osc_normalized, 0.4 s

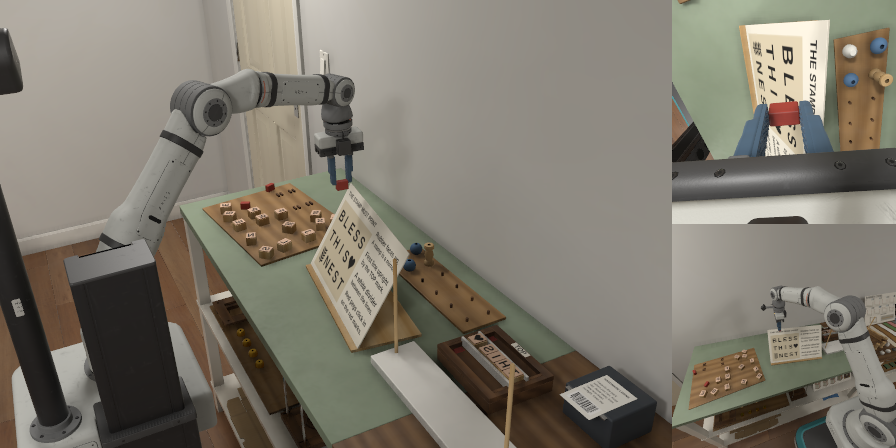R 266 -599 279, 0 0 -100, -12 -99 0, 29. Base. Camera -1184 58 978, 81 -36 -46, -43 -90 -5

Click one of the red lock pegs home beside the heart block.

[-0.614, -0.244, 0.099, 0.008, 0.007, 0.024, 1.00, 0.000, 0.000, 0.000]
